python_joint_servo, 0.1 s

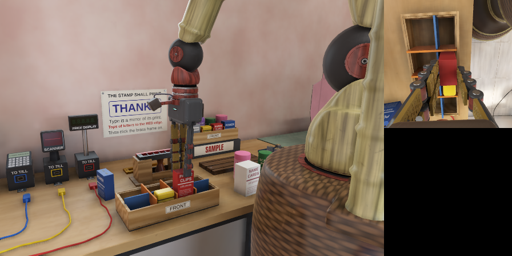R joints -12 -5 42 118 2 23 119, 389 80 925, 1 2 -100, -95 32 -1, 29. Torso joints 257. Camera -69 573 1179, 64 -74 -22, -75 -66 1
arm.servo_j([-0.206, -0.081, 0.740, 2.056, 0.034, 0.410, 2.076])
arm.gripper.move(0.029)
torso.move(0.257)

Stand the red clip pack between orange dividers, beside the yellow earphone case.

arm.servo_j([-0.206, -0.037, 0.778, 2.035, 0.041, 0.345, 2.069])
arm.gripper.move(0.024)
